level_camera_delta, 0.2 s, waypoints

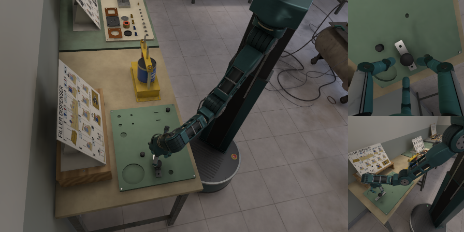R 71 1106 573, 0 100 0, 68 0 -73, 56, tips 0 -36 153, 31 18 152, -31 18 153. Base. Camera 1974, 11 80 59, 99 -13 0

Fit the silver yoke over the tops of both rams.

R502516494500500500501t500500500i501500500m500501500
